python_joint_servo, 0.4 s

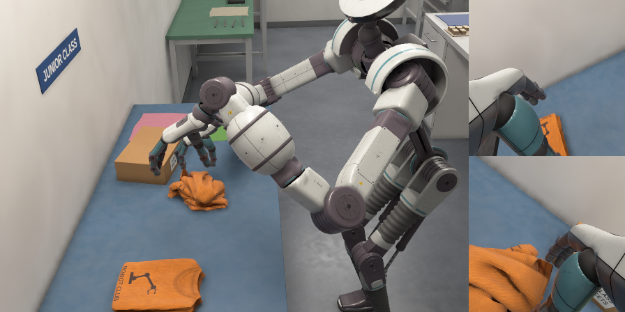R joints 74 32 -56 113 -154 94 -118, 721 -58 903, 1 0 -100, 100 -7 1, 87, tips 21 4 154, 30 112 154, 6 112 154. L joints 78 42 -23 106 46 -101 29, 775 314 1126, 0 0 -100, -100 0 0, 119, tips 22 14 152, 30 -130 154, 6 -130 154. Torso joints 454. Base. Camera 759 1588 1892, -9 -86 -51, -99 13 -4
right.servo_j([1.296, 0.559, -0.978, 1.971, -2.694, 1.635, -2.062])
right.gripper.move(0.087)
right.move_thumb(0.021, 0.004, 0.154)
right.move_index(0.030, 0.112, 0.154)
right.move_middle(0.006, 0.112, 0.154)
left.servo_j([1.368, 0.736, -0.408, 1.850, 0.796, -1.760, 0.498])
left.gripper.move(0.119)
left.move_thumb(0.022, 0.014, 0.152)
left.move_index(0.030, -0.130, 0.154)
left.move_middle(0.006, -0.130, 0.154)
torso.move(0.454)
base.move(0.000, 0.000, 0.000)

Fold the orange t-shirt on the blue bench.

right.servo_j([1.287, 0.560, -0.986, 1.964, -2.705, 1.622, -2.055])
right.gripper.move(0.088)
right.move_thumb(0.022, 0.004, 0.154)
right.move_index(0.030, 0.112, 0.155)
